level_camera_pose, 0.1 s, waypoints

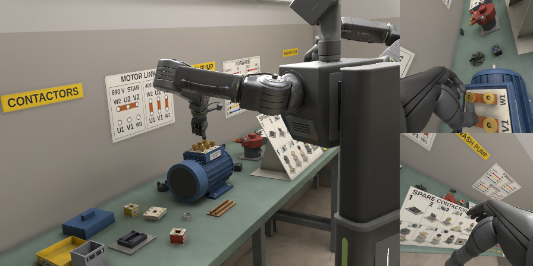R 443 167 1618, 0 100 0, -50 0 86, 81, tips 13 -10 103, 18 89 104, 3 90 105, -11 90 102, -24 88 86. L -9 401 1537, 1 98 -17, 5 -17 -98, 13, tips 14 -21 91, 14 -57 92, 6 -36 62, -9 -34 55, -18 -33 49. Base. Camera 599, -2 23 97, 100 7 0
R611542655500600500450500586081t500500500i500500500m500500500r500500500l500500500 L498600634501598483505483402013t500500500i500500500m500500500r500500500l500500500 B500500500

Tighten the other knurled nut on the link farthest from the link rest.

L498598634502598483513482402014m500500499
